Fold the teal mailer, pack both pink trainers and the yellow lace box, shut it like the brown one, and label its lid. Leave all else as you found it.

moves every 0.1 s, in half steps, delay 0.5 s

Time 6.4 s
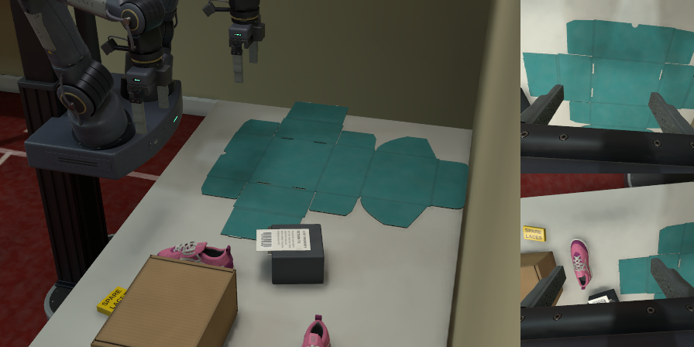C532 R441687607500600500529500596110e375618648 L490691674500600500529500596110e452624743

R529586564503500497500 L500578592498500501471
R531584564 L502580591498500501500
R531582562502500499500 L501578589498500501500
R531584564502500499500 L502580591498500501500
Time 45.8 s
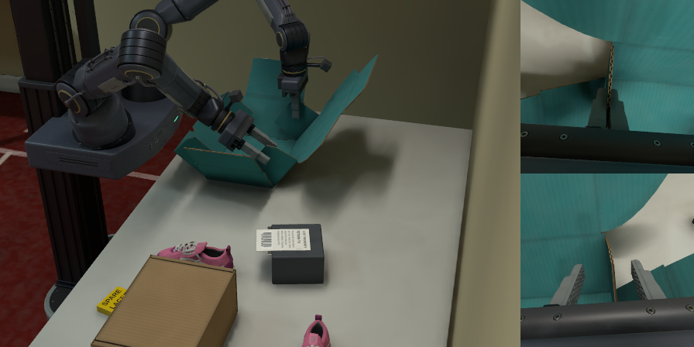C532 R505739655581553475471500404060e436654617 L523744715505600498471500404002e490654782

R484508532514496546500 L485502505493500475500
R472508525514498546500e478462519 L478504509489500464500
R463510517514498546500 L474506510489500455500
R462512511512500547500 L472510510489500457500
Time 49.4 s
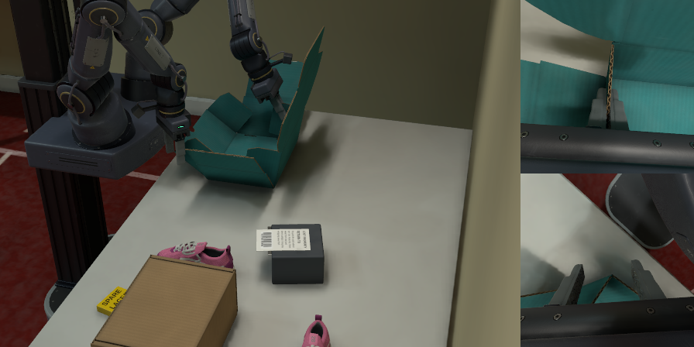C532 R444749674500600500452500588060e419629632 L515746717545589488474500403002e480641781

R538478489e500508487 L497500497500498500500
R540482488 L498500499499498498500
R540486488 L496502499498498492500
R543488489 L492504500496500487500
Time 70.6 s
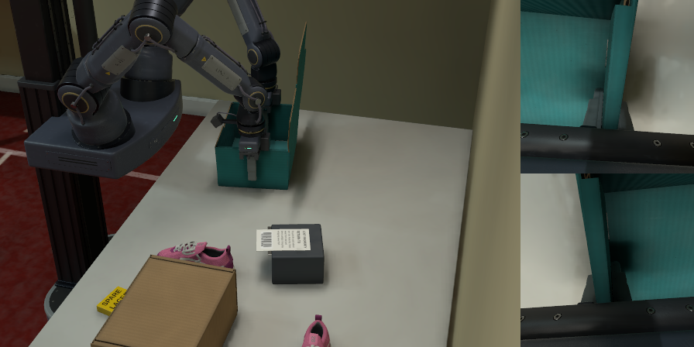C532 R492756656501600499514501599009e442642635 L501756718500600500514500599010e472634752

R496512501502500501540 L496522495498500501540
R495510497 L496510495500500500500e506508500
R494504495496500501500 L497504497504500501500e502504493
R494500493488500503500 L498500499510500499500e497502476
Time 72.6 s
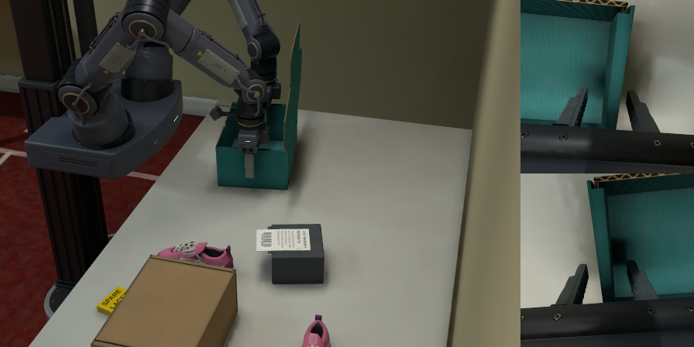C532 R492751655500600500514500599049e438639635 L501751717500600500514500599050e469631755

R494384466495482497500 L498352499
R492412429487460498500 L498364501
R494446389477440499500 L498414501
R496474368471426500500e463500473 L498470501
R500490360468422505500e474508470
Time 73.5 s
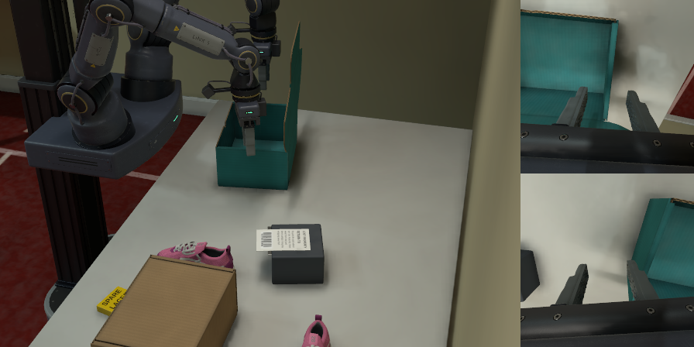C532 R491726634505599486473515595049e420630632 L501720717500600500514500599050e455621767

R513506367468440518500
R507504419478464511500
R502500472492488502500
hold
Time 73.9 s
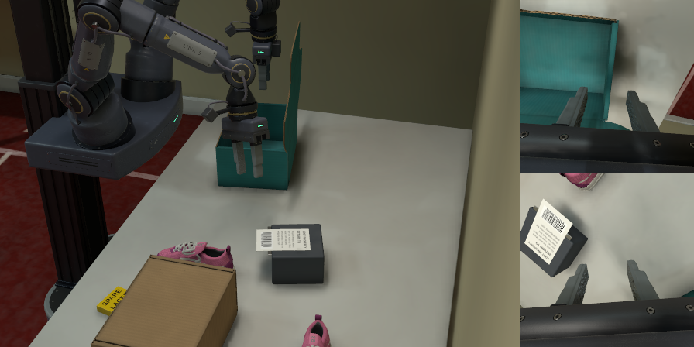C532 R492726603511593466427530561049e417632626 L501720717500600500514500599050e455621767

hold
R499500504
hold
B500497501
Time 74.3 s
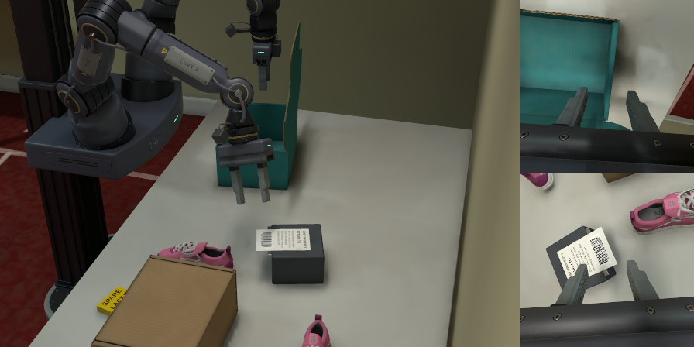C532 R493727584514588456410530532049e418636622 L501720717500600500514500599050e455621767

B501488505
B503474510
R499502496500500500500 B504462515
B505452518
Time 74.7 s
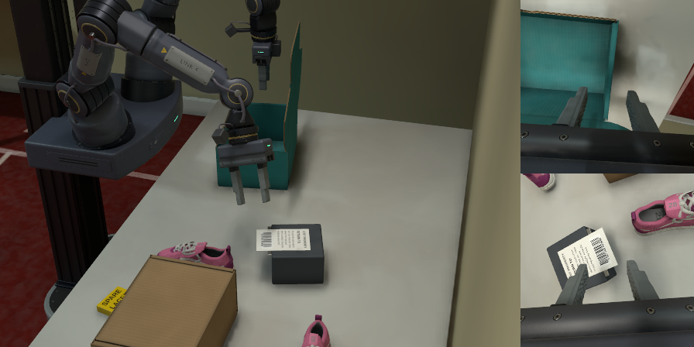C532 R494727584514588456411531533049e418636623 L501720717500600500514500599050e455621767

B507445521
B508439524
R498500499 B508437525
B507439524
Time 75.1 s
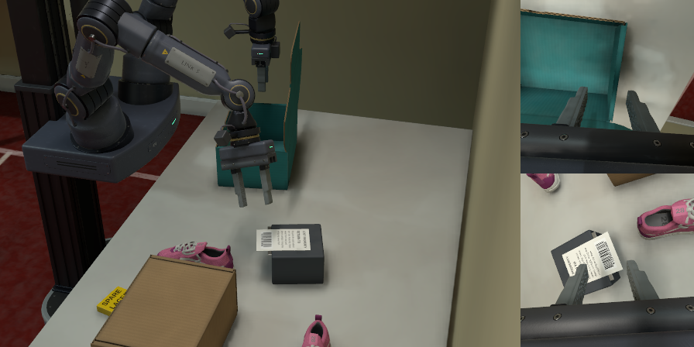C532 R496727578515588456410531530049e420636613 L499720710500600500511500599050e452622759

B506446521
B505454518
B504463514
B503475509
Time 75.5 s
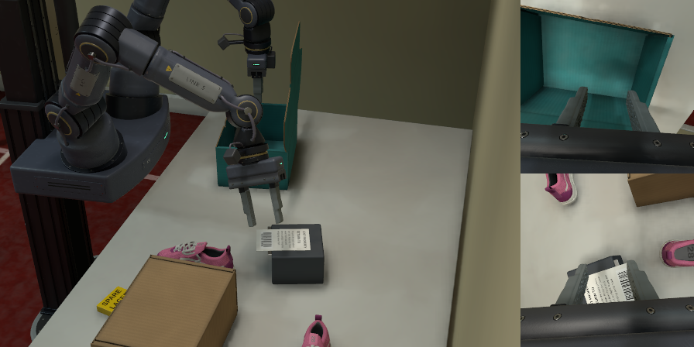C532 R502727560518588457408531524049e423636590 L496720692500600500504500600050e446622738

B501488505
hold
hold
hold
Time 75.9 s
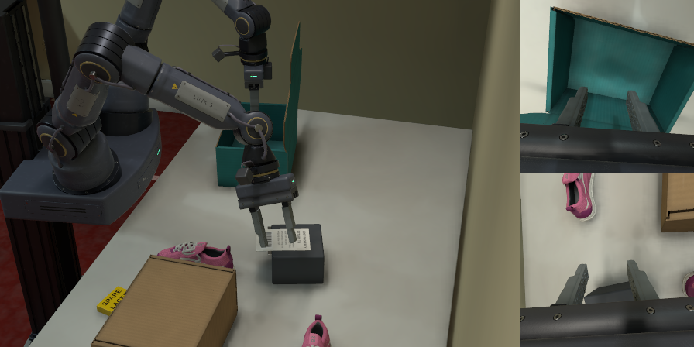C532 R507727545521588458407531519049e427636572 L494720677500600501498499600050e441621721

hold
hold
hold
hold
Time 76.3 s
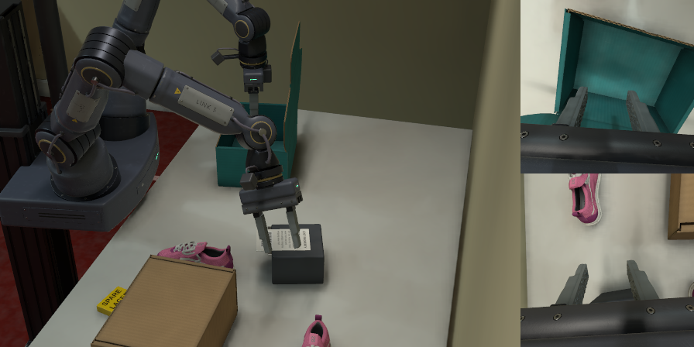C532 R508727544521588458406531518049e428636569 L494720676500600500497500600050e441621718

R508510453500500500532
R516524401
R519532379
R519530381
R518526385
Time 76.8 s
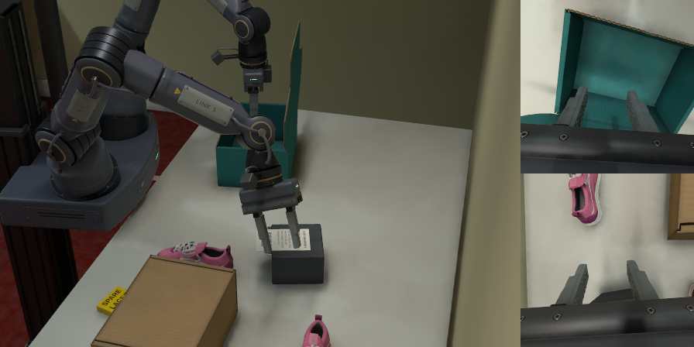C532 R508727543521588458406531518049e428636569 L494720675500600500498500600050e441622718

R516524391498500498500
R510514432
R503504475
hold
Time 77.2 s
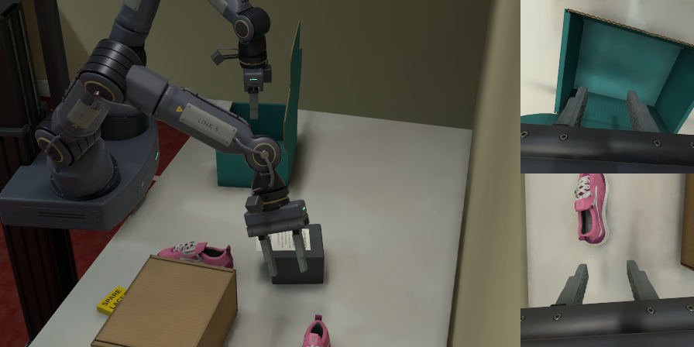C532 R512733523521589459406530518052e432646561 L494720675500600500498500600050e441622718

hold
hold
hold
hold
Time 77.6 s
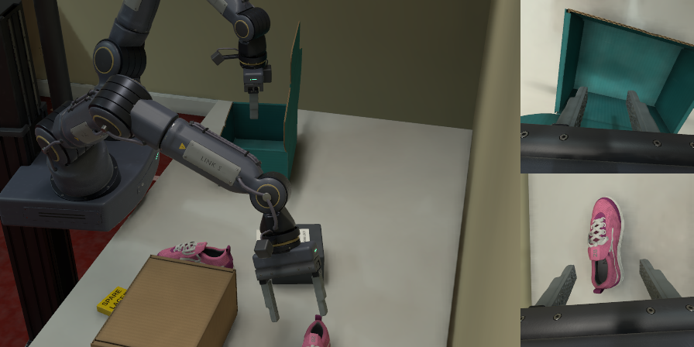C532 R514737504521588458406531518081e435654556 L494720675500600500498500600050e441621718

R501496504
hold
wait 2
R506526487500502500500
R517554472500504500500
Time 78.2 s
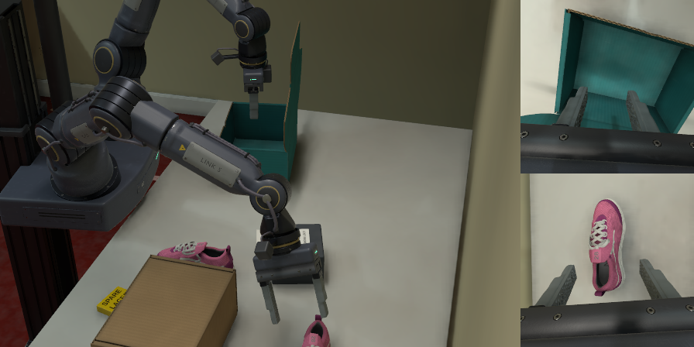C532 R515737505521588458407531518081e435654556 L494720675500600500498500600050e441621718

R518566465500504500500
R514560470
R511548476
R508534485
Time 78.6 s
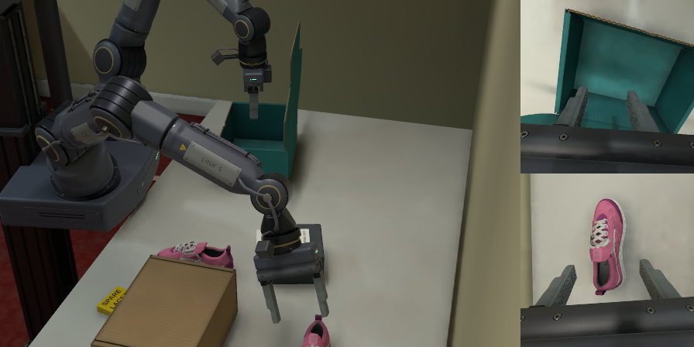C532 R515737505521588458407531518081e436656555 L494720675500600500498500600050e441621718

R503518494
hold
hold
hold
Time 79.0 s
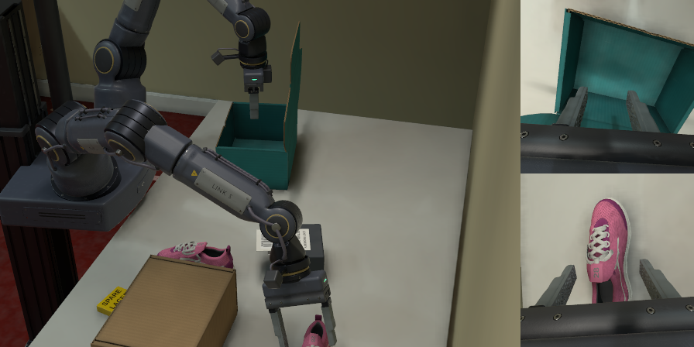C532 R519752498520588458407530520081e442669553 L494720675500600500498500600050e441621718

R498496502500500500460
R498498502500500500460
R498498502500500500460
hold
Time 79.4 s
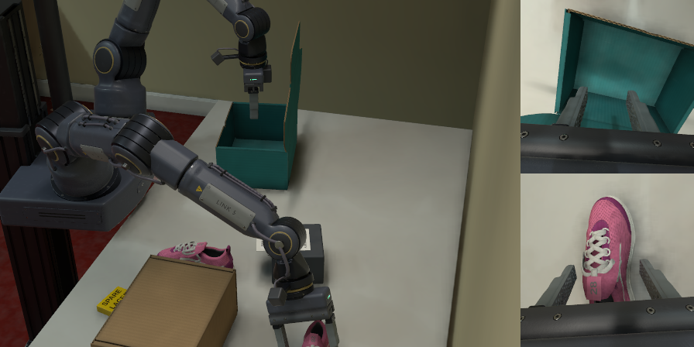C532 R520755496520588457407531520081e443671552 L494720675500600500498500600050e441621718

R498496502500500500464
hold
R498498502 L499500510
R495484507 L507500554
R490462517e484470500 L513498603
R483428540 L514498627
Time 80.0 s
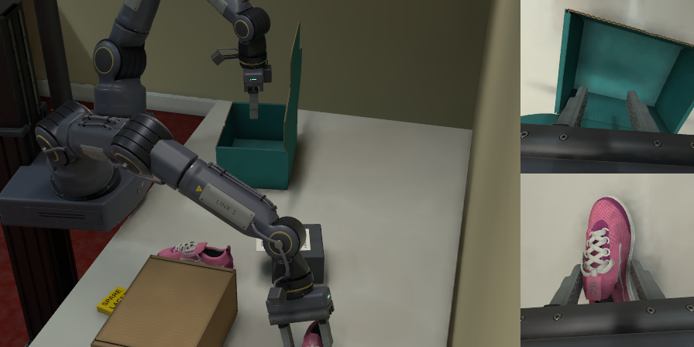C532 R520755496520588457407531520051e443671552 L494720675500600500498500600050e441621718

R474400564 L512498624
R471406590500498498500 L506498578
R471426608500496500500 L502498528
R474442614500494502500
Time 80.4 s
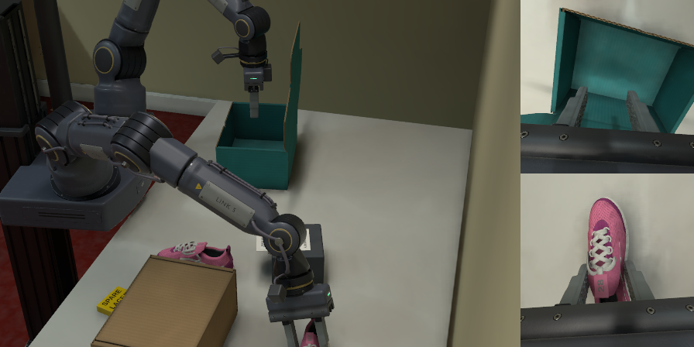C532 R519753497519589458407530520041e442668552 L495720683500600500498500600050e439621723

R475444620500494500500 L500500500
R477448620500496500500
R478452626500496500500
R480460626500496500500e478464535 L498498500
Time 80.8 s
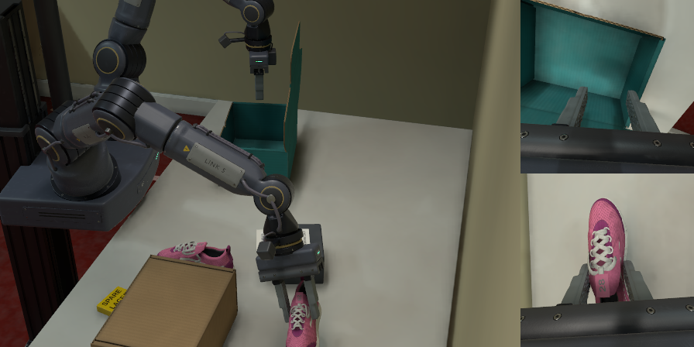C532 R514735512521588458407531519040e433648559 L497720703500600500498500600050e435621730

R481468619500496500500
R487480574
R494492529
hold
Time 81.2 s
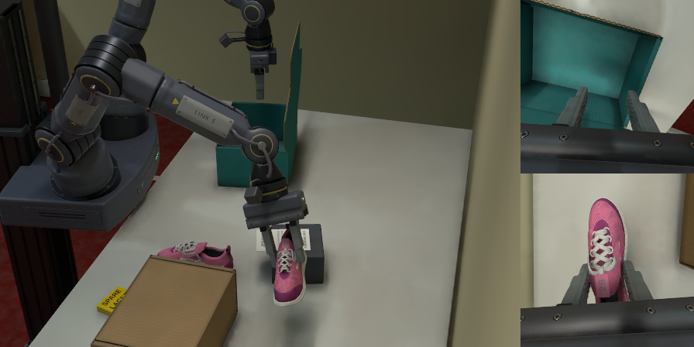C532 R509724537523588458406531515040e426634570 L497720703500600500498500600050e436621730

hold
hold
hold
B498503500
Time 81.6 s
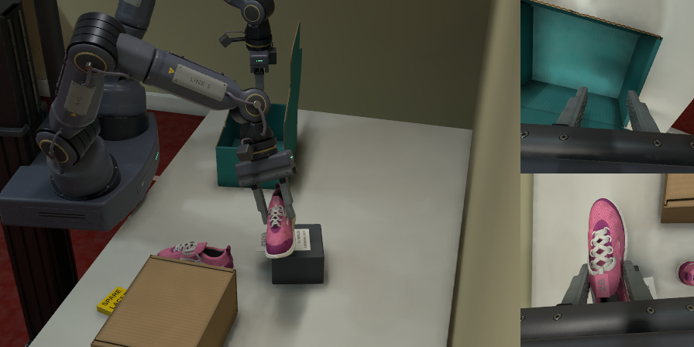C532 R506718557524588458406531513040e423630574 L497720703500600500498500600050e436621730

B493512500
B485524500
B477536500
B472544500
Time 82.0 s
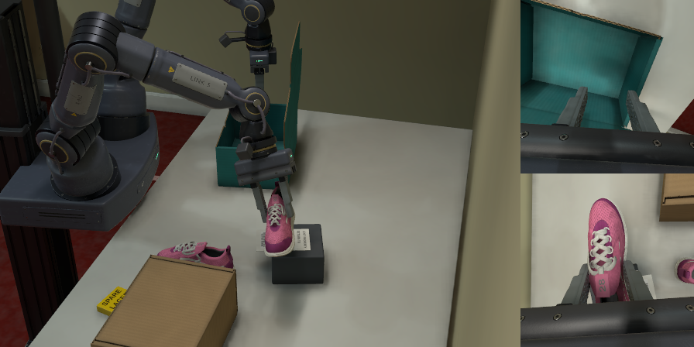C532 R506719557523588459406531513040e423630574 L497720703500600500498500600050e436621730

B469549499
B468549499
B471546500
B474541500
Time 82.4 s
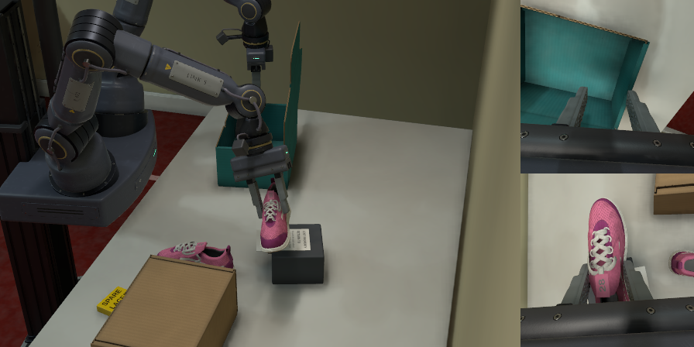C532 R502719567523588459406531513040e418630584 L493720712500600501498499600050e431621740

B481531500
B488518500
hold
hold
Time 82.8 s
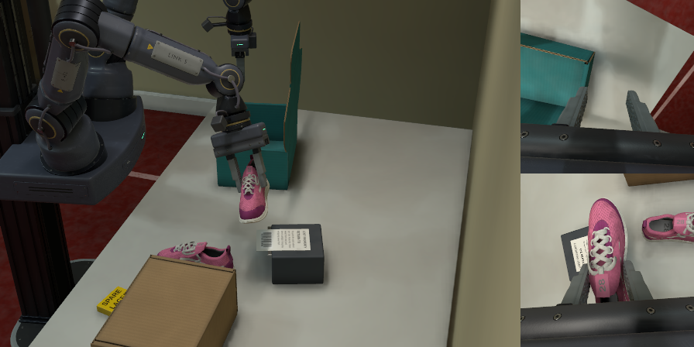C532 R491719589523588459406531513040e408630606 L482720735500600500498500600050e420621762

hold
hold
hold
hold
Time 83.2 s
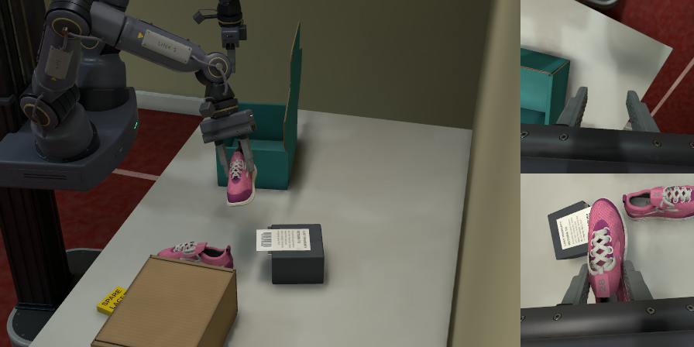C532 R486718600523588458406531513040e404631616 L478720745500600500498500600050e416621772

hold
R503488556
R511476614
R514474639
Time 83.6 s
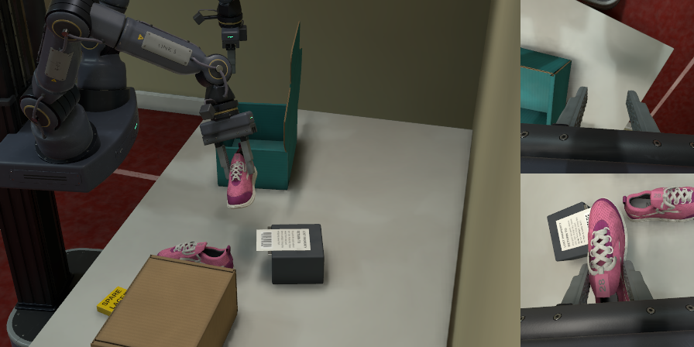C532 R487719599523588459406531513040e404630616 L478720744500600500498500600050e416621772

R514480637
R513486635
R513492635
R515498633
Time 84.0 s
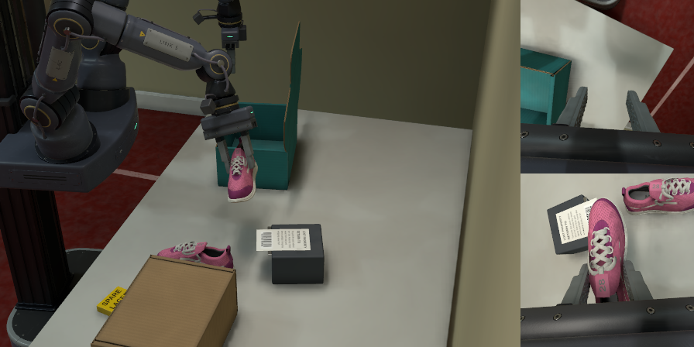C532 R488716610524588459406531513040e406630619 L478720744500600500498500600050e416621772

R517502635e562524559
R520508637
R519514635
R521520634
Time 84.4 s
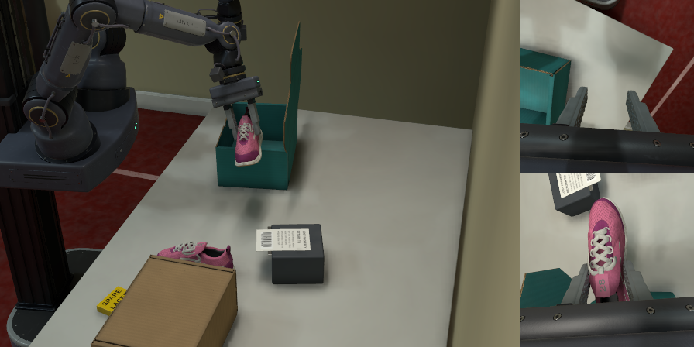C532 R491713640523588458406531513040e415630629 L478720745500600500498500600050e416621772

R522522620
R513514573
R503504522
R498498498502500500500
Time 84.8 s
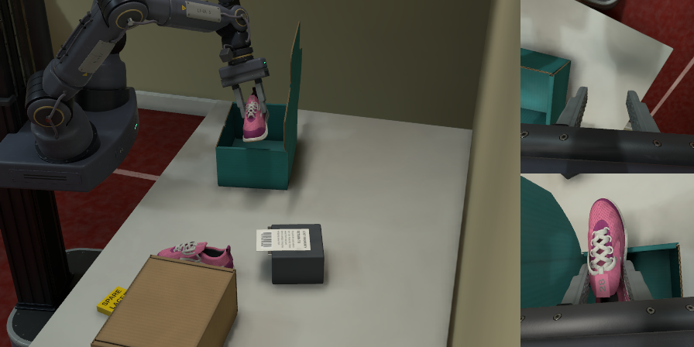C532 R496715669523588458406531513040e428636644 L478720745500600500498500600050e416621772

hold
R500504498
R504538498
R508574497
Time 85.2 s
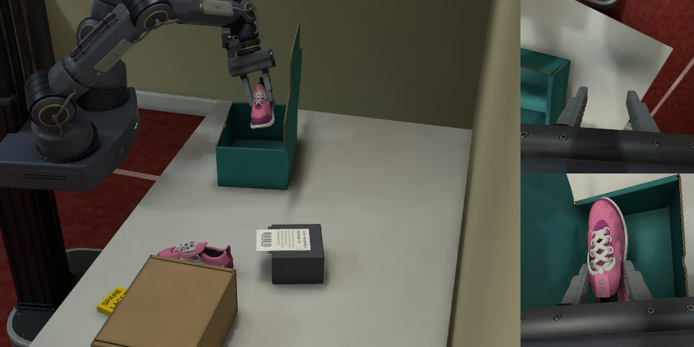C532 R499719686523588458406531513040e435641656 L478720745500600500498500600050e416621772

R512590496e535544508
R512590496e535548508
R512582496
R514576498
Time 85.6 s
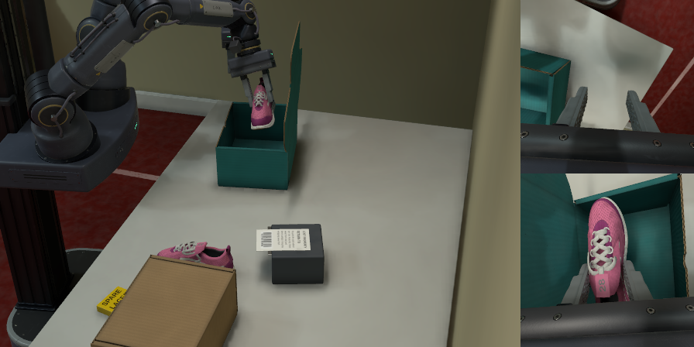C532 R500722686523588459406531514040e436643656 L478720745500600500498500600050e416621772

R510558499
R506544497
R502520498
hold
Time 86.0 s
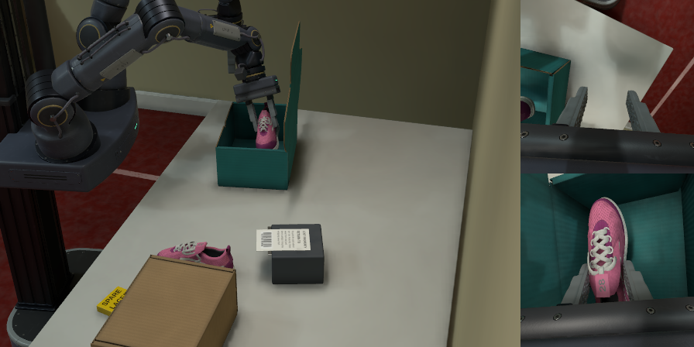C532 R503742685523588459406531514040e443652659 L478720745500600500498500600050e416621772

hold
hold
hold
R496498499
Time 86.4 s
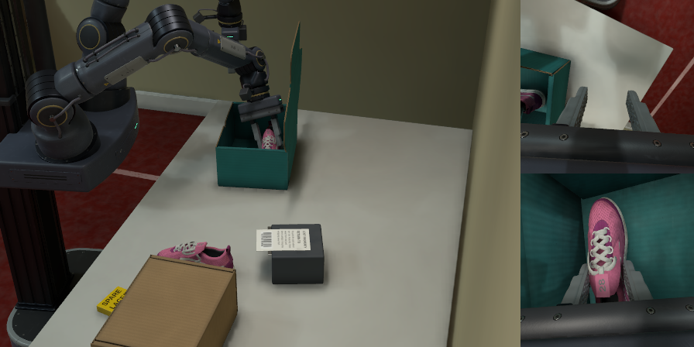C532 R505752685523588459406531514040e446658661 L478720745500600500498500600050e416621772

R496498497
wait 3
R498498500500500500522
hold
hold
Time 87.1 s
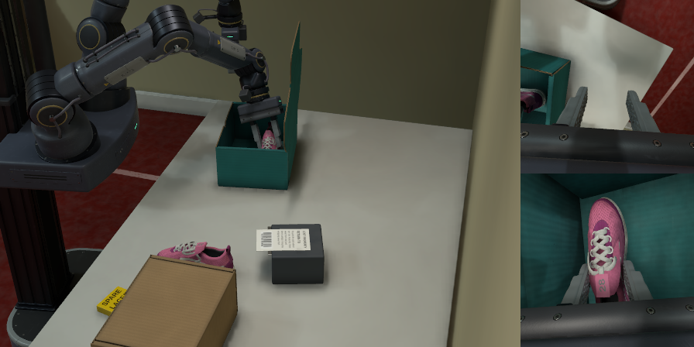C532 R504752685523588459406531514040e446658660 L478720745500600500498500600050e416621772

hold
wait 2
R498484498
R494458499
R488424502
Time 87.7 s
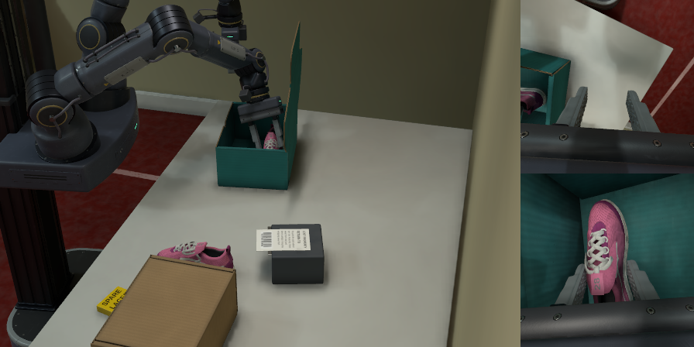C532 R504752685523588459406531514062e446658660 L478720745500600500498500600050e416621772

R482394502
R476390483504508498500e461444465
R469412450511522494500
R464438412519534491500
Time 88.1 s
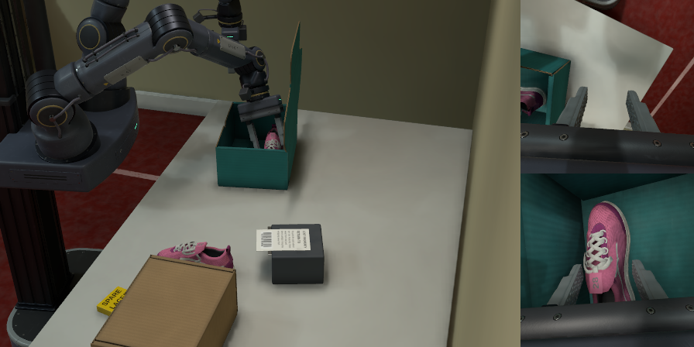C532 R504748685523588459406531514062e445655660 L478720745500600500498500600050e416621772

R460464390523544489500
R458482380523550491500
R458492376525552493500
R458498378523552493500
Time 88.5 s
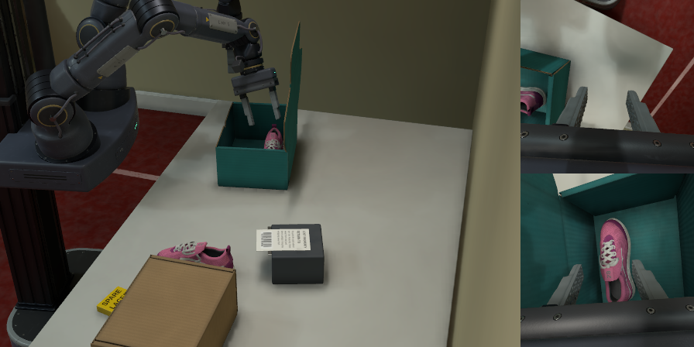C532 R499727681522589461408532521062e436643652 L478720745500600500498500600050e416621772

R456502377521552493500
R456504377522550495500
R458508378520550497500
R458514376518550498500e453500452
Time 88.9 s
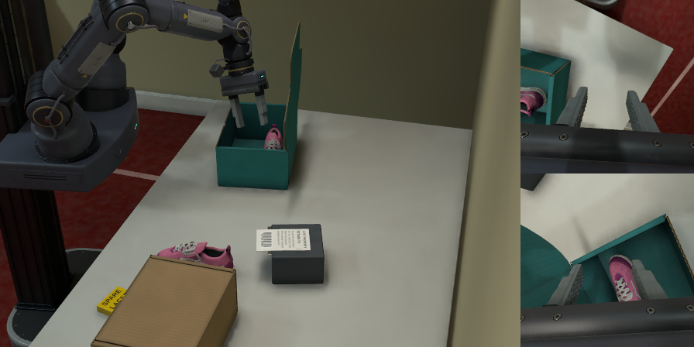C532 R491722656517594470424531557062e422634633 L478720745500600500498500600050e416621772

R456518377516548500500
R458518380516546500500
R458520378514546500500
R460522378514546502500
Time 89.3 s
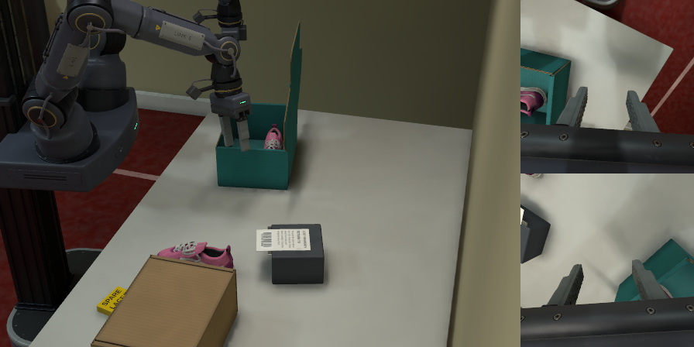C532 R482723629511597480453522585062e408630621 L478720745500600500498500600050e416621772

R461524382513544504500
R461526384513542504500
R461526384510540503500
R468522407508532503500
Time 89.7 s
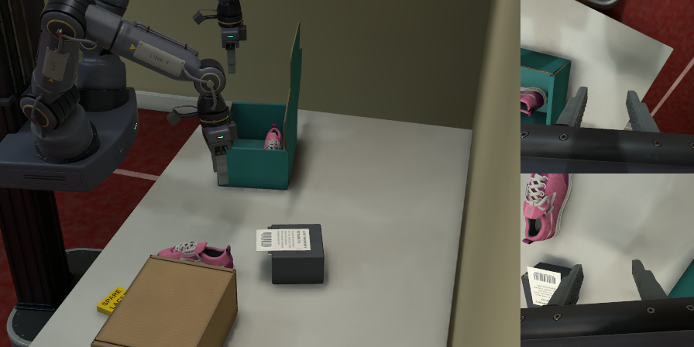C532 R473728603506599490487511598062e401631613 L478720745500600500498500600050e416621772

R484510458
hold
R501496504498500500500
hold
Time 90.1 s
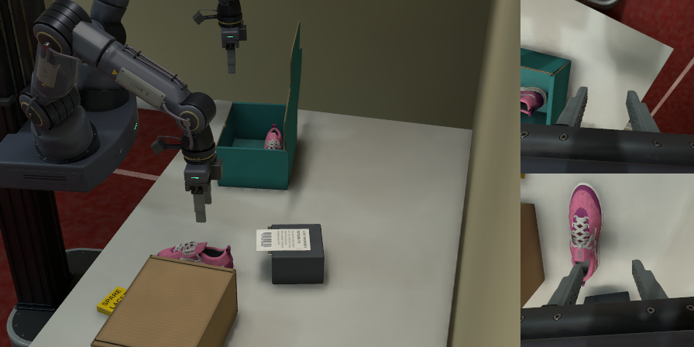C532 R464733577501600499519501598062e400637605 L478720744500600500498500600050e416621772

hold
hold
hold
R501498504
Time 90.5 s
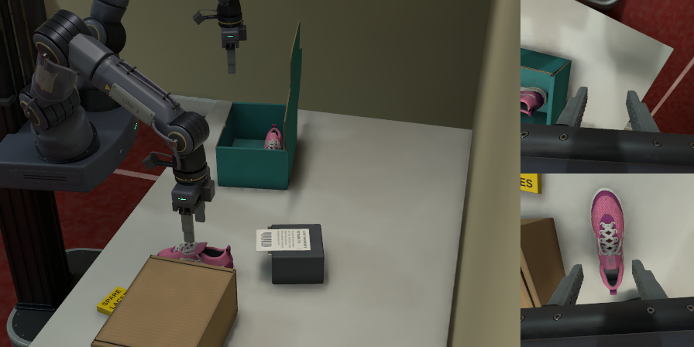C532 R463735571500600500525500597062e401639602 L478720744500600500498500600050e416621772

hold
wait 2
R496532502500500500519
R495564505500502500500
R495576505
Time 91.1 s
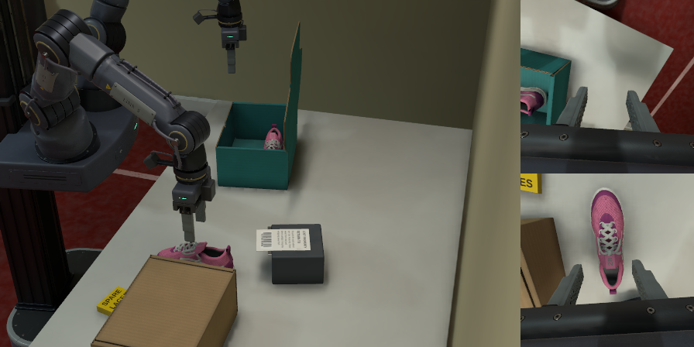C532 R463735571500600500525500597062e401639603 L478720744500600500498500600050e416621772

R496568502e517532478
R498554500
R498540500
R498520502
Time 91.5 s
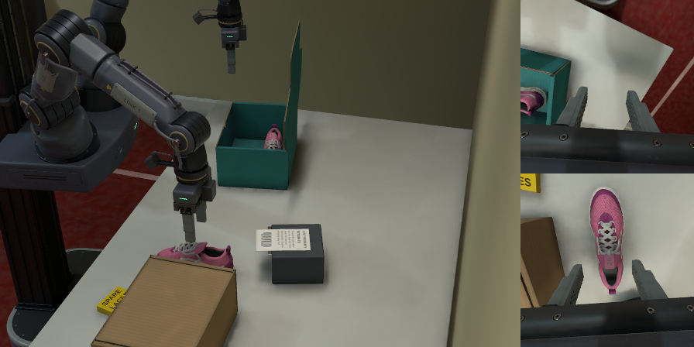C532 R463740572500600500525500597062e403642601 L478720744500600500498500600050e416621772

R498506502
hold
hold
R498496502500500500460
